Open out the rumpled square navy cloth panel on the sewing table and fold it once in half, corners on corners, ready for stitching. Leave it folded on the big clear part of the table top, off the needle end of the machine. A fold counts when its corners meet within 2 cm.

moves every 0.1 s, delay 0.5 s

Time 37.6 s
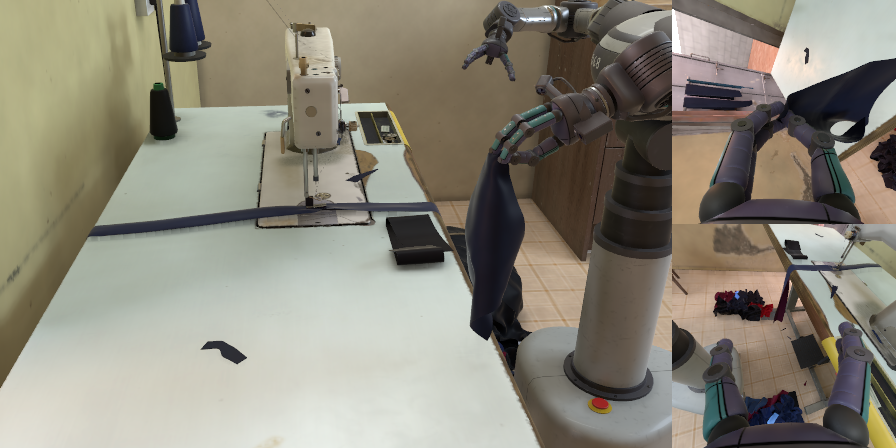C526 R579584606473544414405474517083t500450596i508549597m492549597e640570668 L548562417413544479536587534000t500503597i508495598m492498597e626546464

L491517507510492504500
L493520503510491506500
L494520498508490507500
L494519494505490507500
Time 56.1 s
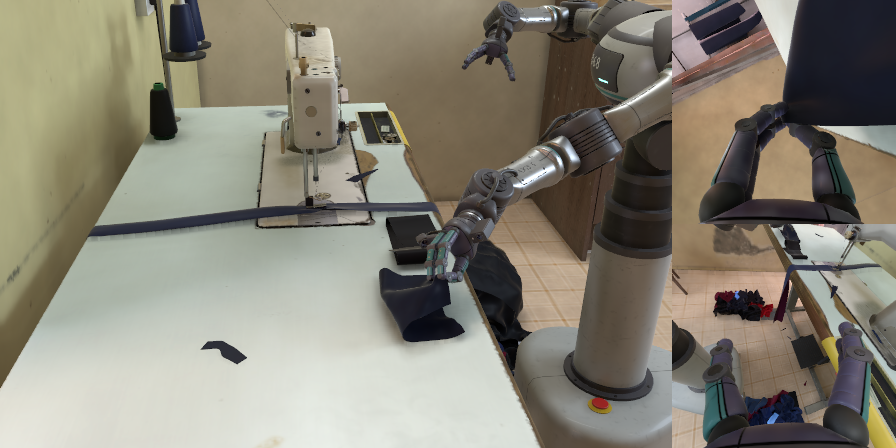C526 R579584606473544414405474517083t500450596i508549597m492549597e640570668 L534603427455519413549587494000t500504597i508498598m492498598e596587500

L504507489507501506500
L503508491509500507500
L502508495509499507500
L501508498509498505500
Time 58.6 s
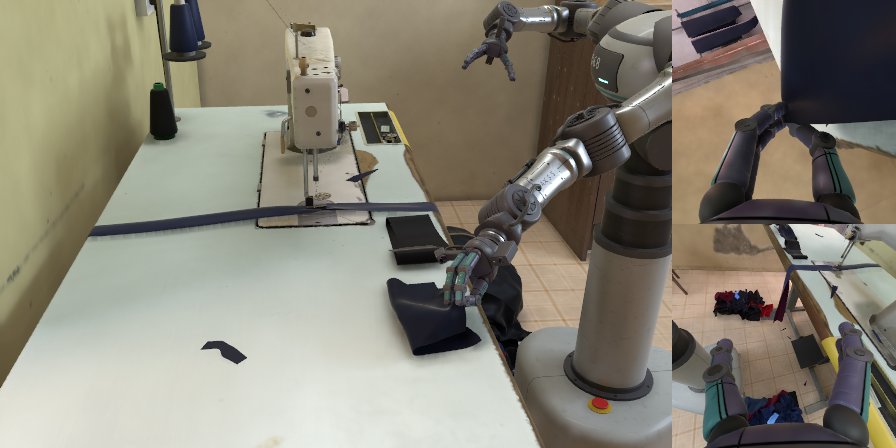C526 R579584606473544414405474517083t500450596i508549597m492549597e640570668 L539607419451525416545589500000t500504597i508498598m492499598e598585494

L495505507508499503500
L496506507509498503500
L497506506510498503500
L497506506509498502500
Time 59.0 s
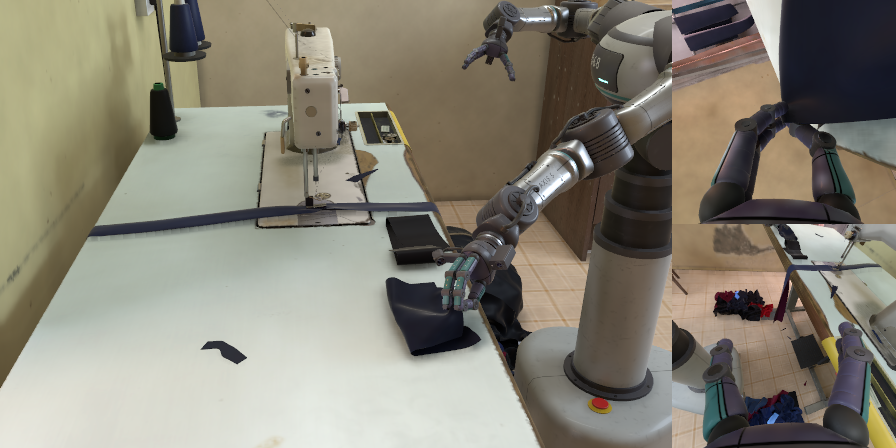C526 R579584606473544414405474517083t500450596i508549597m492549597e640570668 L538609420452527417542591505000t500504597i508498598m492499598e598586492

L498504504506499501500
L499502502504499501500
hold
hold
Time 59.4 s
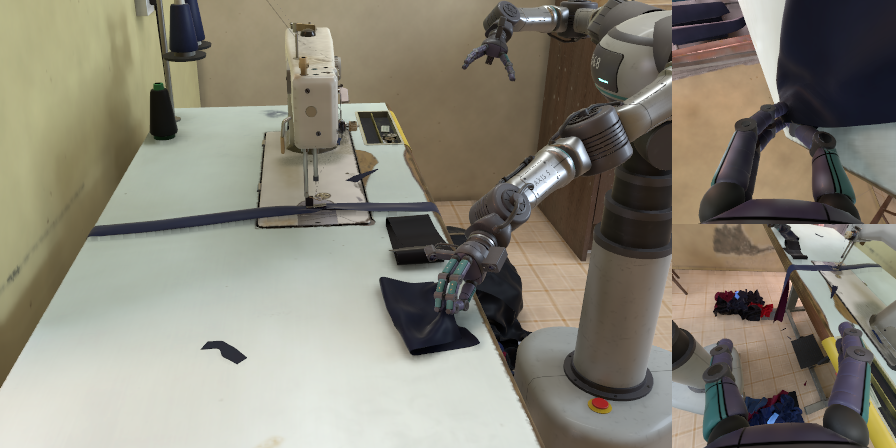C526 R579584606473544414405474517083t500450596i508549597m492549597e640570668 L536612423452536420537591519000t500504597i508498598m492499598e597584493

hold
L500500501501500501500
L499500503501499501500
L498500505500498501500
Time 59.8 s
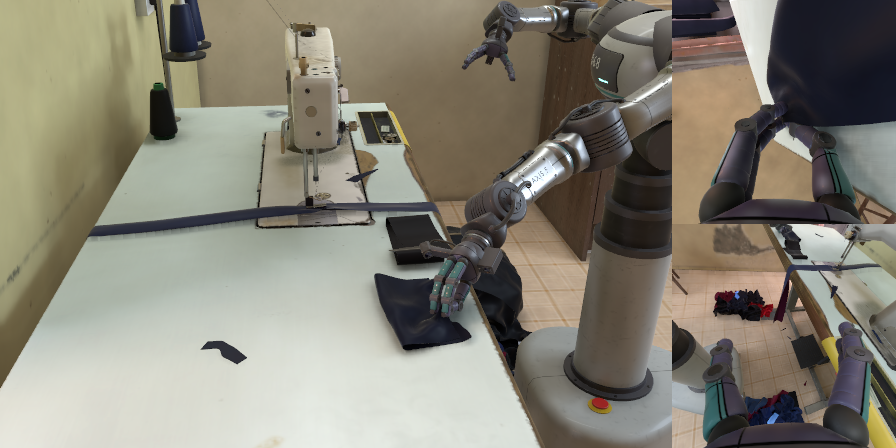C526 R579584606473544414405474517083t500450596i508549597m492549597e640570668 L536613424453541422536590525000t500504597i508498598m492499598e597583492

L498500506501497502500
L498500506501497502500
L499500504
L500500502500499500500
hold
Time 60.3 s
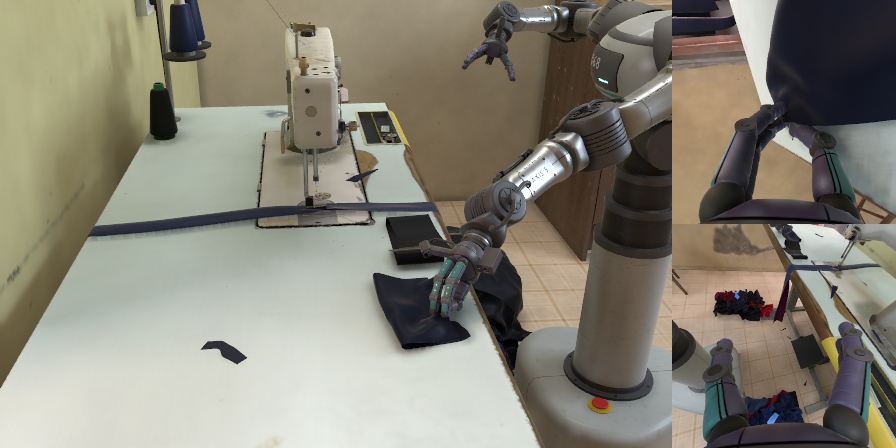C526 R579584606473544414405474517083t500450596i508549597m492549597e640570668 L535613425453541421535590526000t500504597i508498598m492499598e597583493

hold
L500498500
L500497500t500498498i500502498m500502498
L500497500t500504499i500495499m500495499
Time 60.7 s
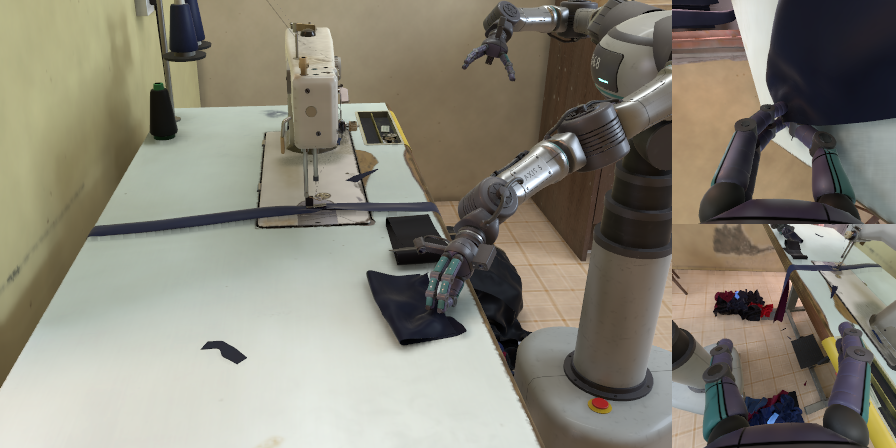C526 R579584606473544414405474517083t500450596i508549597m492549597e640570668 L535613427455540420532591528000t500504597i508498598m492499598e597583494

Lt500500499i500501499m500500498
Lt500502500i500498500m500497499
L500500500t500504500i500496500m500495500
Lt500508500i500492500m500491500
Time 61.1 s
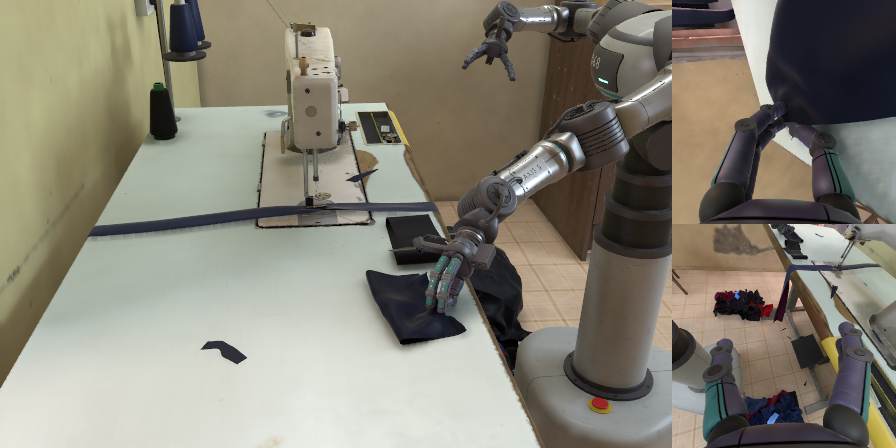C526 R579584606473544414405474517083t500450596i508549597m492549597e640570668 L535613427456540420532591528000t500504597i508498598m492499598e597583494

Li500492500m500491500
Lm500494500
Lt500503500
Lt500503500
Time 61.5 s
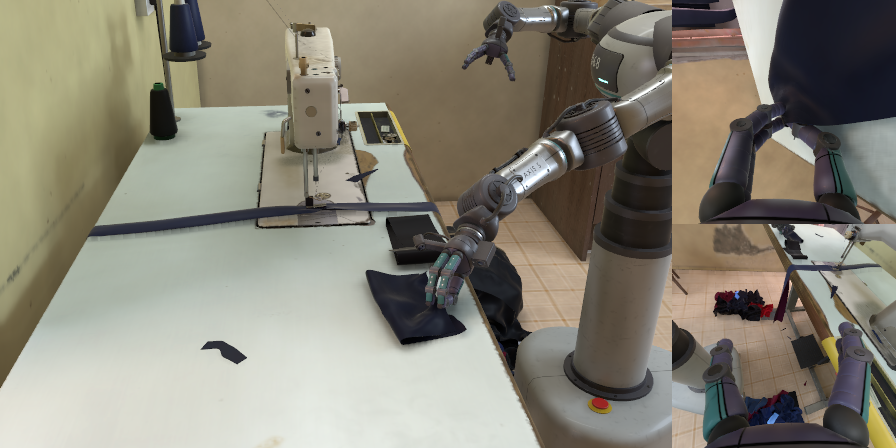C526 R579584606473544414405474517083t500450596i508549597m492549597e640570668 L534612427456540420532591528000t500505596i508496597m492496597e596583494

hold
Lt500503500
Lt500503500
L501500502501501500500t500504500
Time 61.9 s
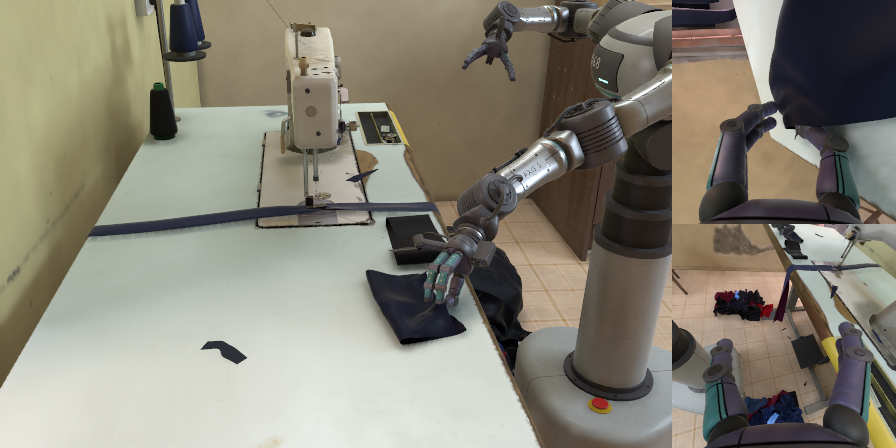C526 R579584606473544414405474517083t500450596i508549597m492549597e640570668 L534612427456541420532590528013t500512596i508488597m492488597e596583494

L504500503502501501500
L507499506502501501500
L510500508502501501500t500503500e490491525
L508501506t500501500e492488515
L504501502501500500500e496487504
Lt500499500e498489499
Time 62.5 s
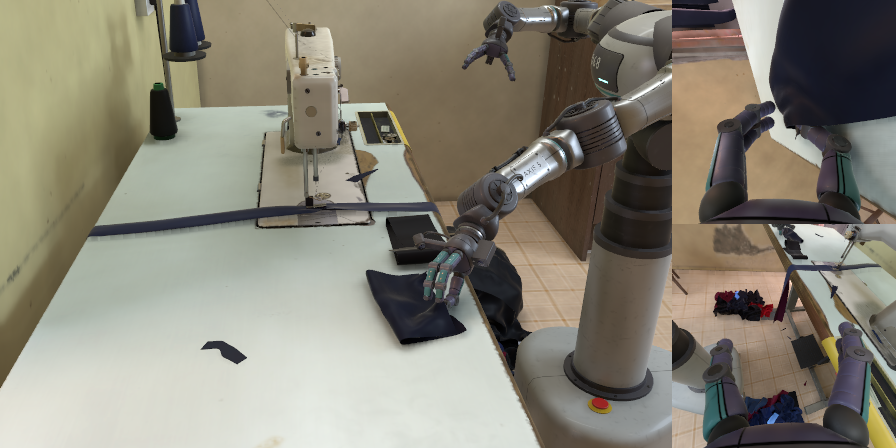C526 R579584606473544414405474517083t500450596i508549597m492549597e640570668 L535612427455542421532590529015t500514596i508487597m492487597e595582497

Le499492498
Le499493497
hold
L502498498t500503500i500498500m500498500
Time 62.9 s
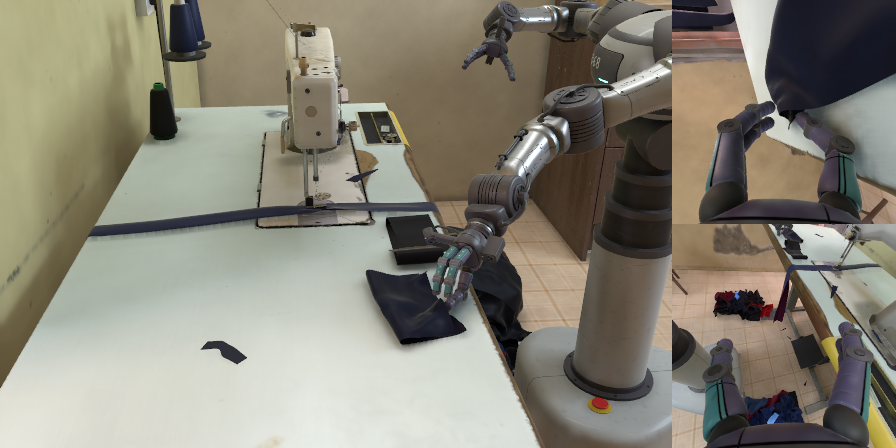C526 R579584606473544414405474517083t500450596i508549597m492549597e640569668 L538612430453543423531590531017t500515596i508487597m492487597e592577504

L507496499503502501500e499470494
Re500500500 L511494504506504501500t500502500e500452487
L507494512508507502500i500498499e505452484
L505495510506506502500e507467484
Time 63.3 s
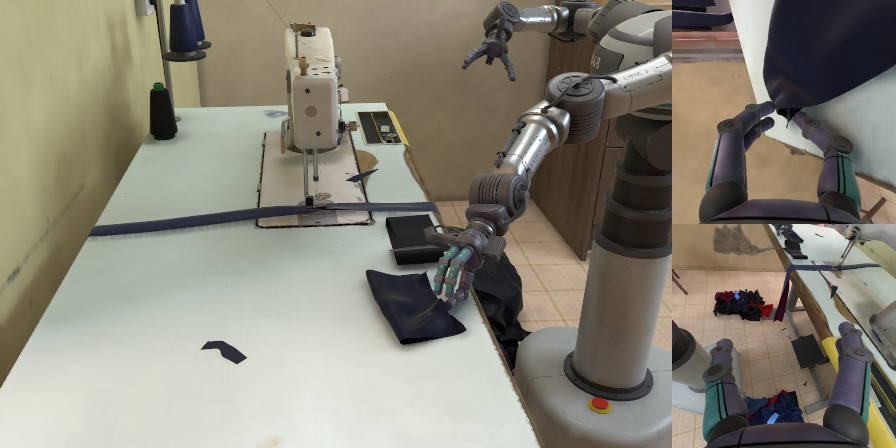C526 R579584606473544414405474517083t500450596i508549597m492549597e640570668 L538612430454544423531590532015t500514596i508487597m492487597e591574503

L503496507505504502500m500499500e507479486
Le504490493
L501499501501501500500
hold
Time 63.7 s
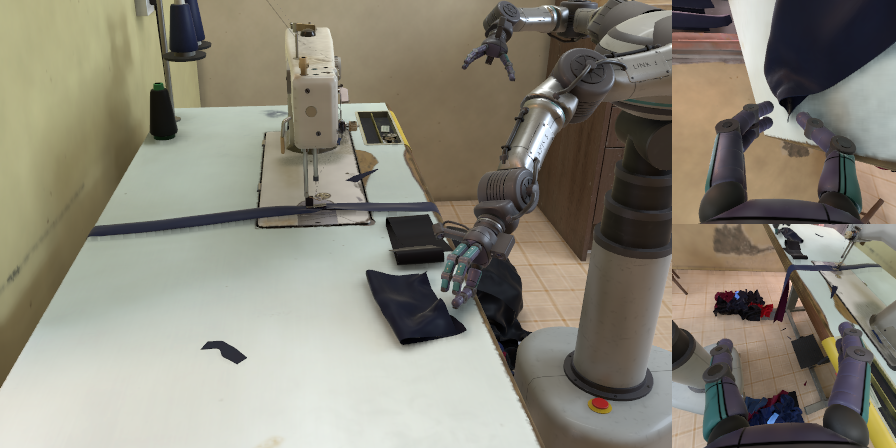C526 R579584606473544414405474516083t500450596i508549597m492549597e640570668 L541610431450547427531588536020t500516596i508486597m492486597e592558498

hold
L498498497500502500500
L494495495499506500500
L489494492499510501500
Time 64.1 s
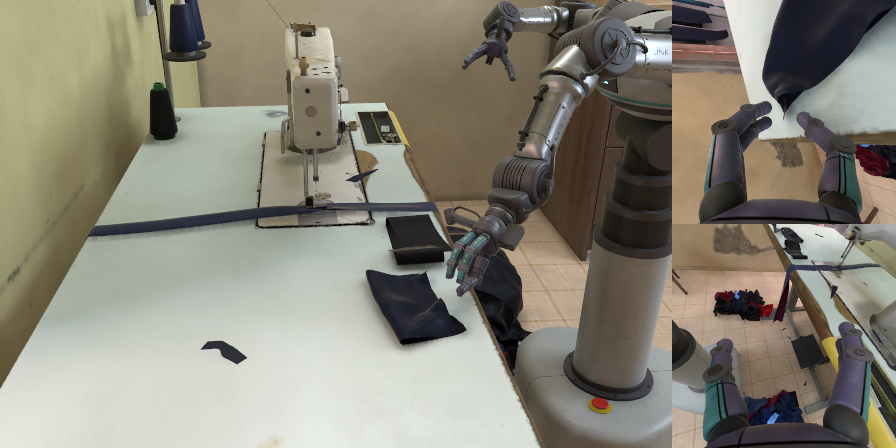C526 R579584606473544414405474517083t500450596i508549597m492549597e640570668 L542609434445550433531587539021t500516596i508485596m492485597e594552495

L485494490499513502500
L483498488499512502500
L485503488499509501500
L492506492499505501500
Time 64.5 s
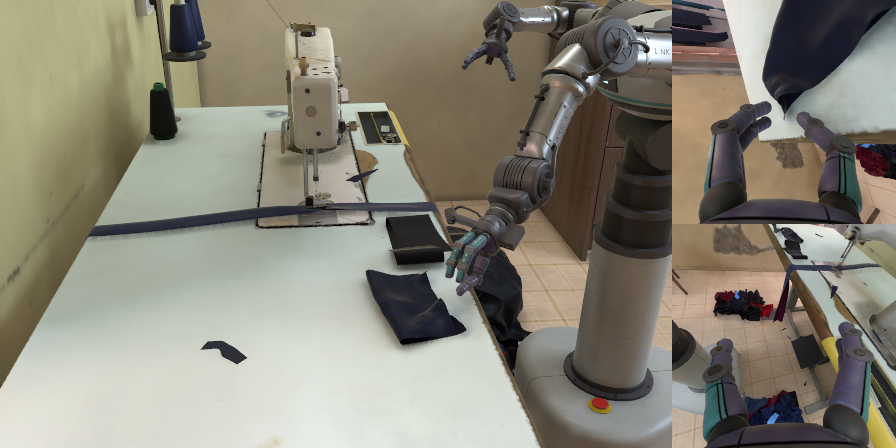C526 R579584606473544414405474517083t500450596i508549597m492549597e640570668 L541609433443550434533587538021t500516596i508484596m492485597e595552492

L498509497
L500510500
L500510500
L500508500
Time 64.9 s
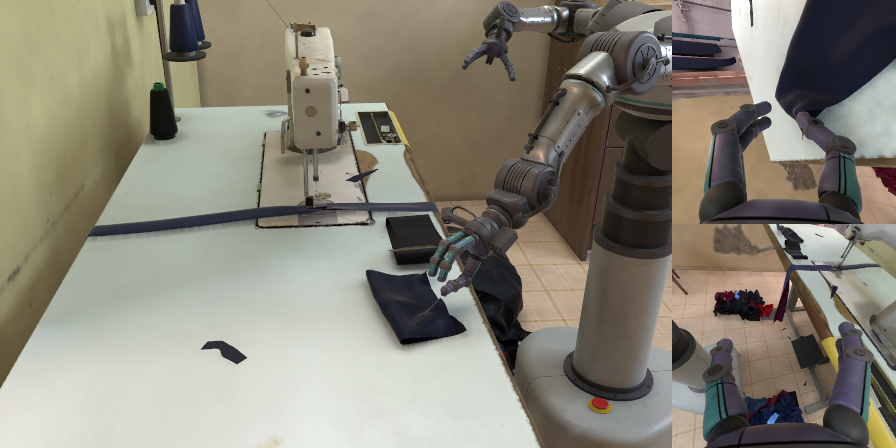C526 R579584606473544414405474517083t500450596i508549597m492549597e640570668 L534607429432548444537588531021t500516596i508484596m492485597e600558482

L500505501
L499503501
L497503500
L494503499
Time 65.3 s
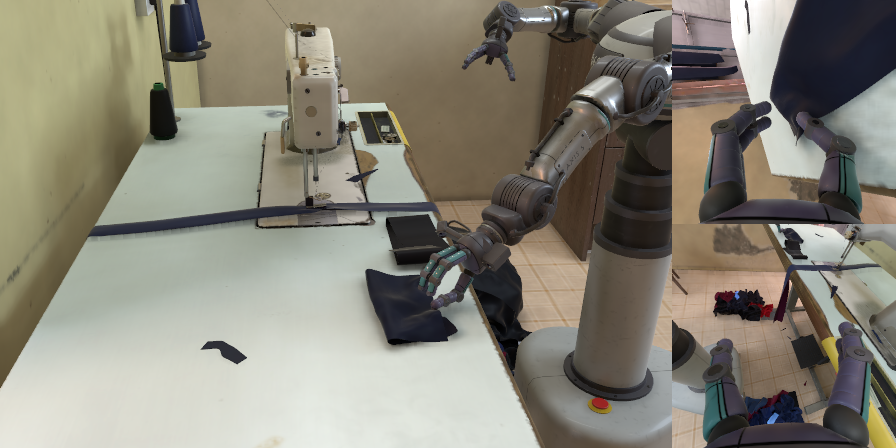C526 R579584606473544414405474517083t500450596i508549597m492549597e640570668 L533611427430547446537588529021t500516596i508484596m492485597e601564480

L493503499
L494503500t500502500
L496503500
hold
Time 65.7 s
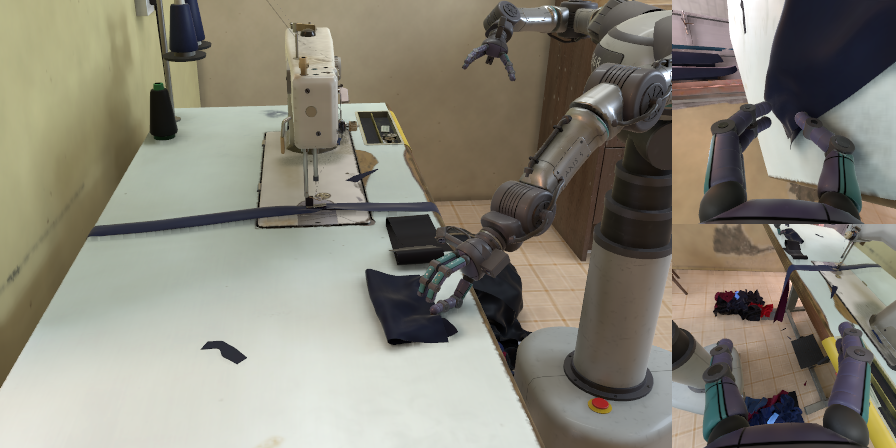C526 R579584606473544414405474517083t500450596i508549597m492549597e640570668 L533612427430547446537588529019t500515596i508484596m492485597e601565481

L499503500t500503501
hold
hold
Lt500503500
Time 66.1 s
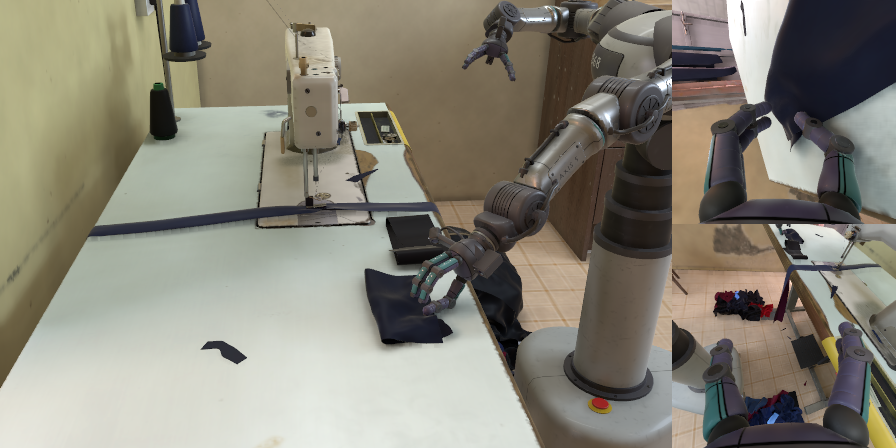C526 R579584606473544414405474517083t500450596i508549597m492549597e640570668 L530612427430547446537588529019t500515596i508484596m492485597e601570481

L499501501
L499497501
L500491501500500500500t500505500i500499500m500499499
L503483503501500499500t500503500
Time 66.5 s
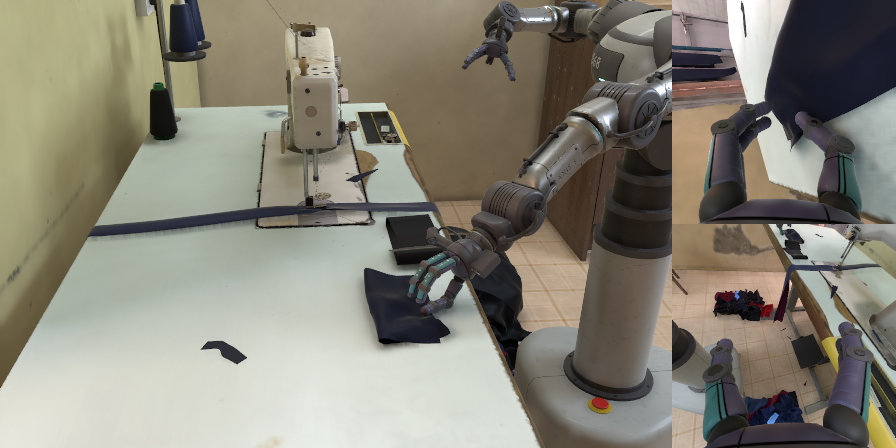C526 R579584606473544414405474517083t500450596i508549597m492549597e640570668 L530613427430547446537588529020t500515596i508484596m492485597e601571481

L508477507505500497500t500502500i500497501m500497500
L516472514510498494500t500504500i500494500m500493500
L523469519514497491500t500502500i500496500m500495500
L526468520515497489500t500505500i500494500m500494500
L524472519514498490500t500501500i500498500m500498500
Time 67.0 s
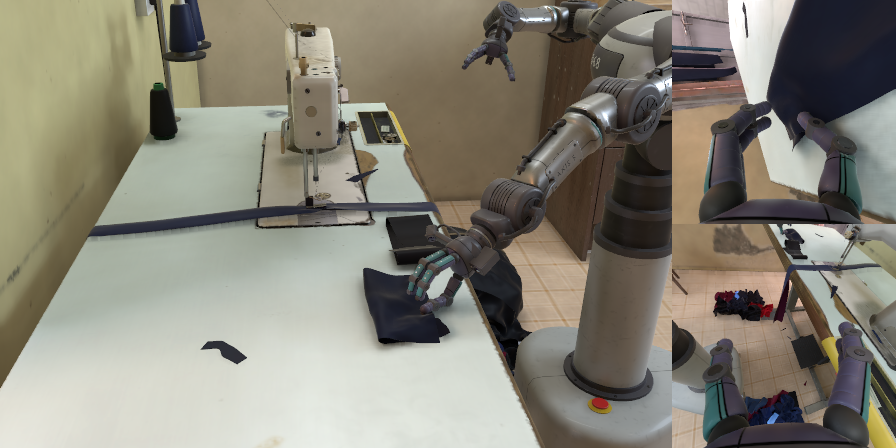C526 R579584606473544414405474517083t500450596i508549597m492549597e640570668 L530610427431548446537588530023t500519596i508484596m492485597e600564481

L518478515512498493500t500504500i500495500m500496500
L511485509508498495500t500507500i500493500m500493500
L505494504t500510500i500490500m500490500
Lt500512500i500488500m500488500
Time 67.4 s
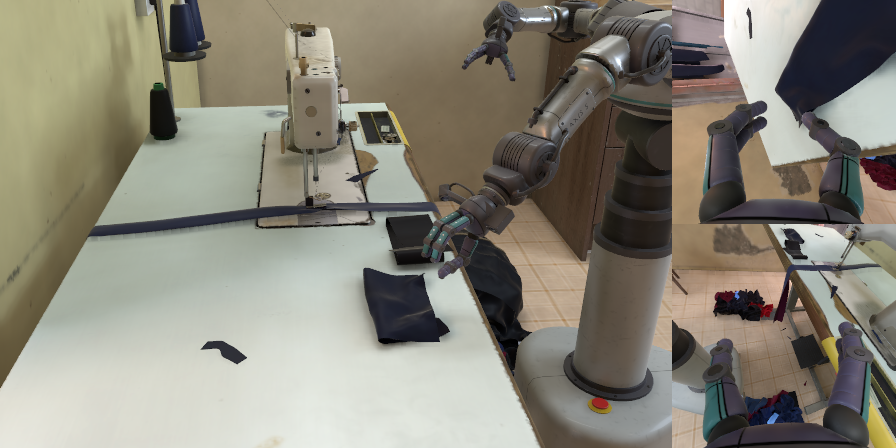C526 R579584606473544414405474517083t500450596i508549597m492549597e640570668 L538598434437562453545578544031t500522596i508480597m492479597e604541483

hold
Lt500505500i500495500
hold
hold
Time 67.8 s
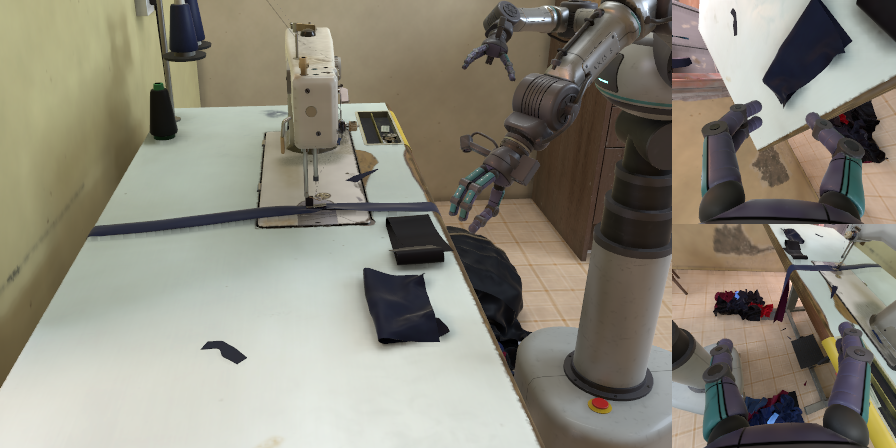C526 R579584606473544414405474516083t500450596i508549597m492549597e640570668 L544590440445574462550566556042t500527596i508474597m492474597e608532485

hold
hold
hold
hold
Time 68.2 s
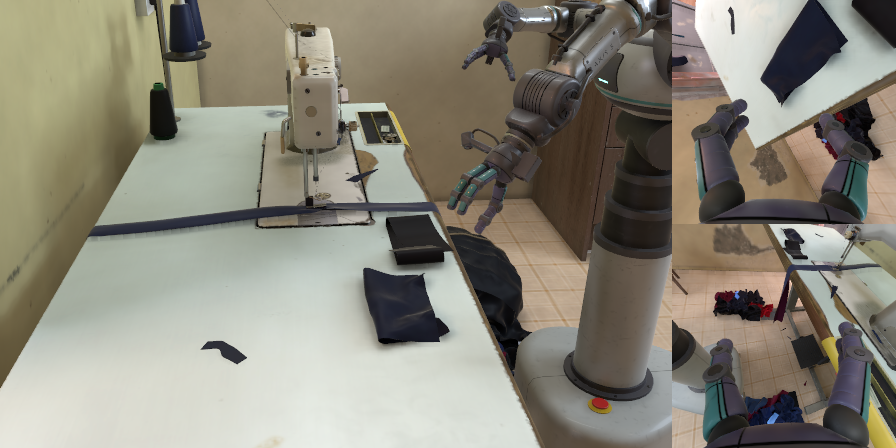C526 R579584606473544414405474517083t500450596i508549597m492549597e640570668 L545590440445574462550566556061t500537596i508464597m492464597e608532485

hold
hold
hold
hold
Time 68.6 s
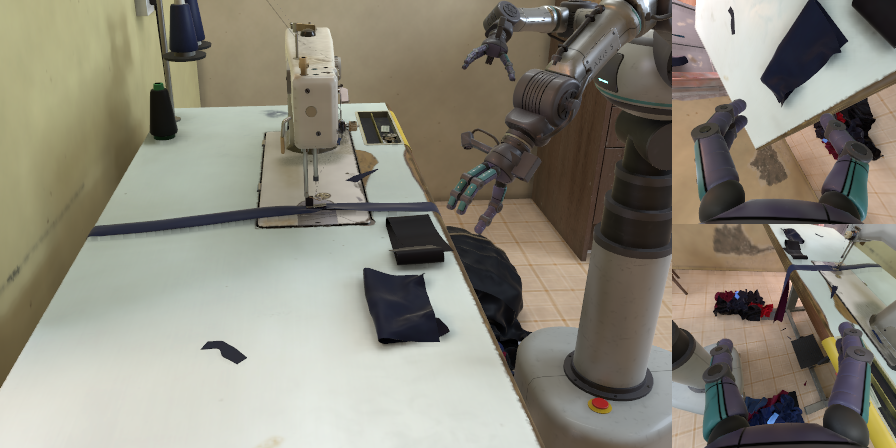C526 R579584606473544414405474517083t500450596i508549597m492549597e640570668 L544590440445574462550566556062t500537596i508464597m492464597e608532485

hold
hold
hold
hold
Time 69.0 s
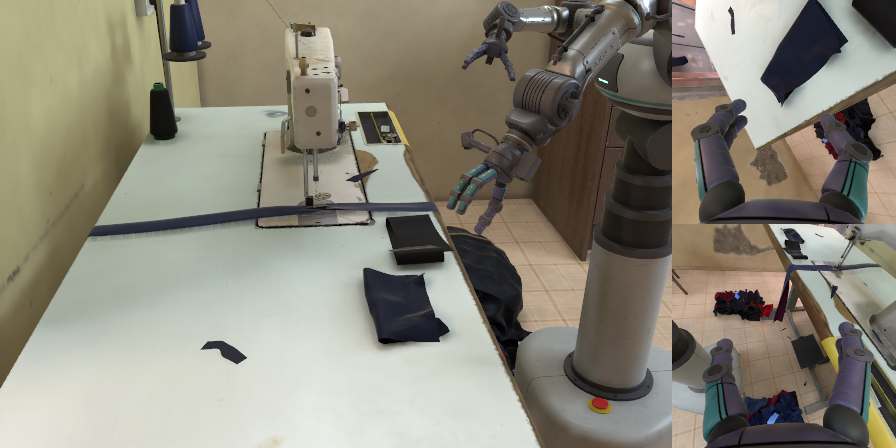C526 R579584606473544414405474517083t500450596i508549597m492549597e640570668 L544590440445574462550566556062t500537596i508464597m492464597e608532485

done
